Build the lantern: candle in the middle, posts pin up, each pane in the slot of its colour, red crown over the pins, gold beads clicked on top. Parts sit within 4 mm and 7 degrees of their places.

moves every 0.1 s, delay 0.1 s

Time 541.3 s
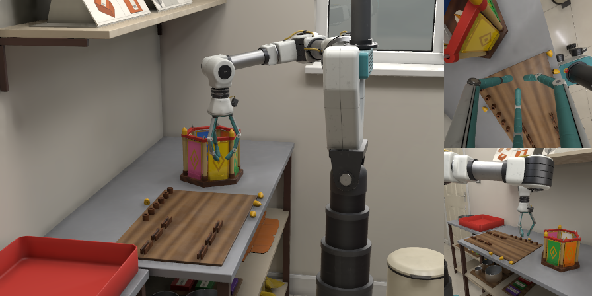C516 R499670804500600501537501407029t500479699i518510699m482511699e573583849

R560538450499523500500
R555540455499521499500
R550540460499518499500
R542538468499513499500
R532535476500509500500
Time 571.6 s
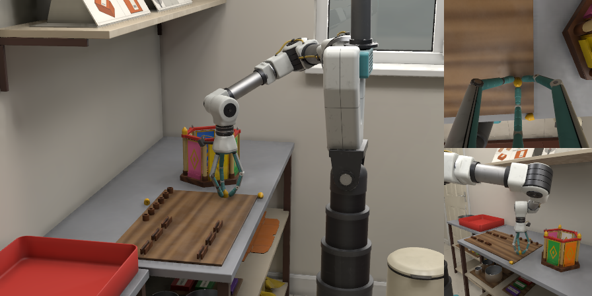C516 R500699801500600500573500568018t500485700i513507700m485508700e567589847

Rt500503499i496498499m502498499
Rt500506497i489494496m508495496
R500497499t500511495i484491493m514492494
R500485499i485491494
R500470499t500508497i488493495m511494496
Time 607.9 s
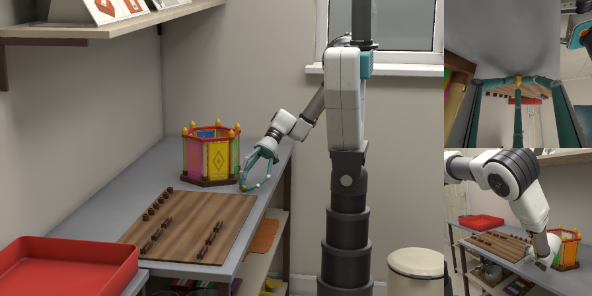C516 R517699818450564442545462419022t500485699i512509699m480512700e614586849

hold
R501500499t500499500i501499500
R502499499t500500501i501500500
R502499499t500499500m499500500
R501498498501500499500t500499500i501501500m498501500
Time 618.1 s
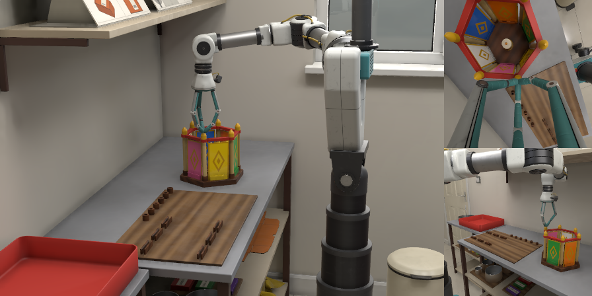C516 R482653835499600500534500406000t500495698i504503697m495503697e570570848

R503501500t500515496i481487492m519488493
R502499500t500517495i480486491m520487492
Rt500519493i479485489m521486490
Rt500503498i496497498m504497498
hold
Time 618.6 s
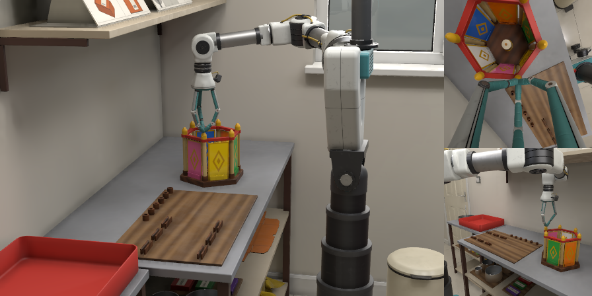C516 R482653836500600500534500406000t500496700i503502697m496503698e570570848

Rt500503498i497498499
hold
Rt500492501i506504502m493504502
Rt500484501i511507502m489507502
R501499499t500476501i517510502m482510502
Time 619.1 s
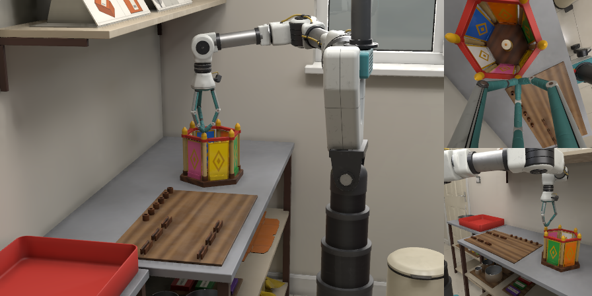C516 R482653836500600500534500406003t500491699i507504699m493504699e570570848

R501497499t500481500i516509500m483510500
R501495498t500485500i515509500m484509500
R501494498t500487500i515509500m486508500
R501489497t500487500i514508500m487507500
R502481496
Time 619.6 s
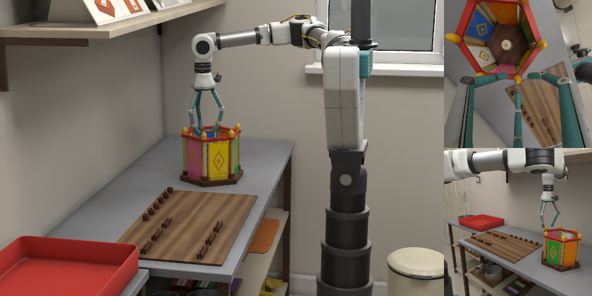C516 R482653836500600500534500406057t500464700i530517700m470518700e570569848

R505477487
R509477472
R514482452
R518488434
R514494423e488494496
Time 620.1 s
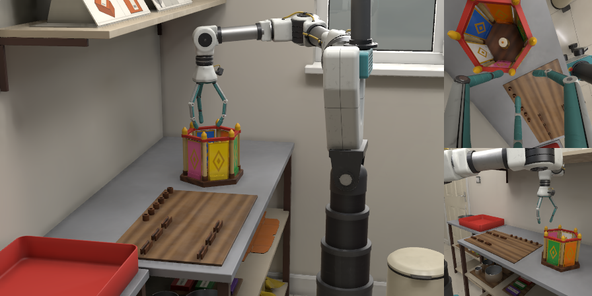C516 R484645829500600500534500406076t500455700i539522700m461522700e571567848

R503498420e474493492
R491500428e464490488
R482501442e459494485
R482500461
R488499478
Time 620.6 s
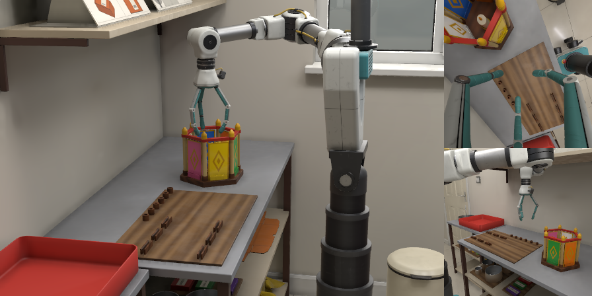C516 R485644800500600501534501406076t500455700i539522700m461522700e561564845

hold
hold
hold
hold
R500499499
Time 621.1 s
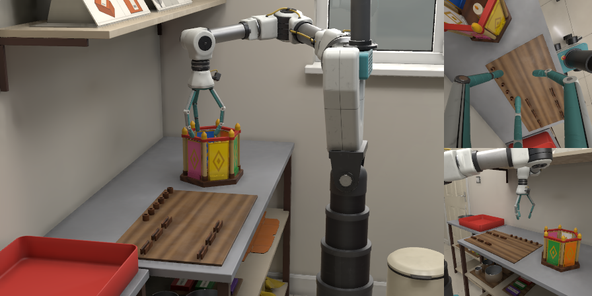C516 R482644795500600500534500406076t500455700i539522700m461522700e556563843

hold
hold
hold
hold
hold
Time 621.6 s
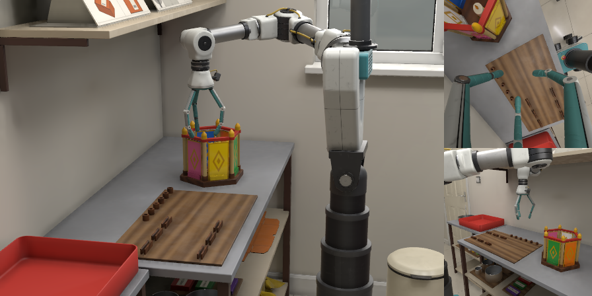C516 R482644795500600500534500406076t500455700i539522700m461522700e556563843

hold
hold
hold
hold
hold
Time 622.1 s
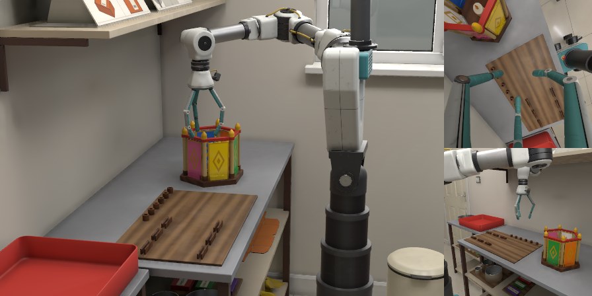C516 R482644795500600500534500406076t500455700i539522700m461522700e556563843

done
